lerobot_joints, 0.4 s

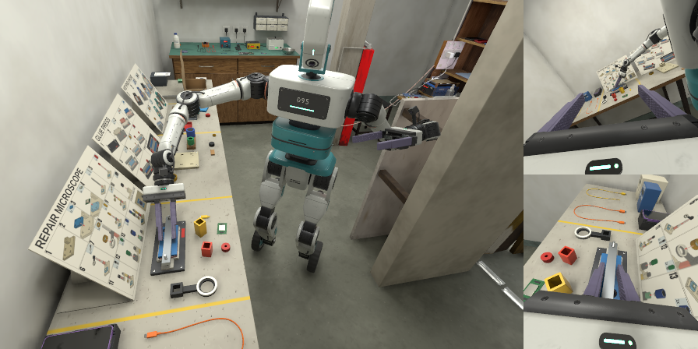R joints 81 43 -99 63 -62 27 -34, 726 -243 896, 63 45 -63, 58 -82 -1, 29. L joints -44 24 78 143 -39 75 -70, 251 270 1140, 63 -77 -7, -74 -57 -35, 128. Torso joints 359. Base. Camera 1147 228 1596, -74 -28 -60, -39 92 5
{"right_j1.pos": 81.1, "right_j2.pos": 43.4, "right_j3.pos": -98.6, "right_j4.pos": 63.2, "right_j5.pos": -62.3, "right_j6.pos": 26.8, "right_j7.pos": -33.7, "right_grip.pos": 23, "left_j1.pos": -43.7, "left_j2.pos": 23.6, "left_j3.pos": 78.2, "left_j4.pos": 142.7, "left_j5.pos": -39.0, "left_j6.pos": 74.7, "left_j7.pos": -69.8, "left_grip.pos": 100, "t1.pos": 358.9, "forward.pos": 0.0, "left.pos": 0.0, "turn_left.pos": 0.0}

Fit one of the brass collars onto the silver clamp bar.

{"right_j1.pos": 82.2, "right_j2.pos": 43.8, "right_j3.pos": -99.1, "right_j4.pos": 64.1, "right_j5.pos": -62.9, "right_j6.pos": 27.2, "right_j7.pos": -32.5, "right_grip.pos": 31, "left_j1.pos": -43.7, "left_j2.pos": 23.6, "left_j3.pos": 78.2, "left_j4.pos": 142.7, "left_j5.pos": -38.9, "left_j6.pos": 74.8, "left_j7.pos": -69.8, "left_grip.pos": 100, "t1.pos": 359.0, "forward.pos": 0.0, "left.pos": 0.0, "turn_left.pos": 0.0}
